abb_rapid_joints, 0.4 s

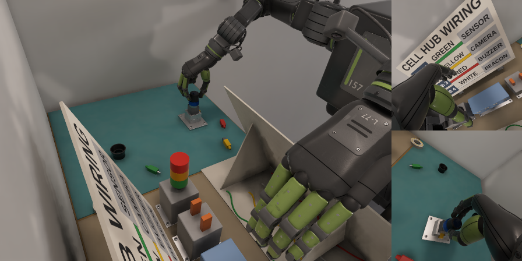R joints 104 107 -114 139 -131 62 -123, 329 -397 106, 0 1 -100, 97 -26 0, 25, tips 15 25 125, 24 65 125, 6 65 125, -10 40 66, -21 39 59. L joints 88 35 -55 103 61 -105 54, 518 149 323, 0 0 -100, -100 0 0, 96, tips 15 12 123, 21 -106 124, 4 -106 125, -13 -107 122, -28 -104 102. Torso joints 446. Base. Camera 729 247 588, -42 -65 -64, -86 50 6
T_ROB_R: MoveAbsJ [103.5,107.1,-114.1,139.1,-131.1,62.5,-122.8], vmax, fine, tool0;
T_ROB_R: g_MoveTo 24.8;
T_ROB_R: Set_thumb [14.9,25.2,124.7];
T_ROB_R: Set_index [24.0,64.7,125.3];
T_ROB_R: Set_middle [6.2,65.4,125.3];
T_ROB_R: Set_ring [-9.7,40.1,65.7];
T_ROB_R: Set_little [-21.1,39.0,59.2];
T_ROB_L: MoveAbsJ [88.0,34.9,-55.0,103.2,61.0,-105.3,54.5], vmax, fine, tool0;
T_ROB_L: g_MoveTo 96.0;
T_ROB_L: Set_thumb [15.0,12.0,123.1];
T_ROB_L: Set_index [21.1,-105.6,124.2];
T_ROB_L: Set_middle [4.0,-106.2,125.3];
T_ROB_L: Set_ring [-12.6,-106.9,121.5];
T_ROB_L: Set_little [-28.1,-104.4,102.2];
Set_torso [445.6];
Set_base [0.0,0.0,0.0];

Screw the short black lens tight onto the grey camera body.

T_ROB_R: MoveAbsJ [102.8,95.3,-116.4,141.8,-138.5,84.2,-84.2], vmax, fine, tool0;
T_ROB_R: g_MoveTo 6.0;
T_ROB_R: Set_thumb [17.5,54.8,114.1];
T_ROB_R: Set_index [21.8,52.2,121.2];
T_ROB_R: Set_middle [5.4,52.9,119.2];
T_ROB_R: Set_ring [-9.7,40.1,61.5];
T_ROB_R: Set_little [-20.2,40.0,54.9];
T_ROB_L: MoveAbsJ [88.0,34.8,-55.1,103.0,60.9,-105.2,54.4], vmax, fine, tool0;
Set_base [0.0,-0.1,0.0];
